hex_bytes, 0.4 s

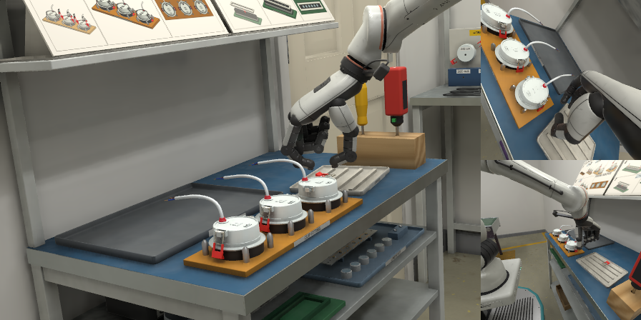R 136 310 1258, 5 99 12, -99 3 12, 13, tips 24 42 155, 24 92 156, 9 62 105, -14 57 94, -31 55 85. Base. Camera 372, -2 22 98, 100 9 0

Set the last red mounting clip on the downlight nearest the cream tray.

5EC84C8847838374A4E6D800800800800800800800800800800800800800800800800800800
